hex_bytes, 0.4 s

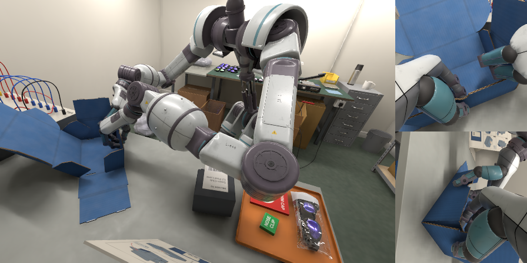R -377 410 705, -63 70 -32, 45 -1 -89, 31, tips 21 32 153, 30 83 155, 6 83 155. L -283 442 607, -4 96 28, 89 -9 45, 0, tips 23 -45 152, 31 -62 152, 7 -64 154. Base. Camera 491, 5 51 86, 100 -9 0

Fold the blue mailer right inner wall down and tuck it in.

7FD7DA805800800800CAB7FC7EE8068007BD7FF8007B37FF800800800800800800FFF800800800800800800800800800800800800
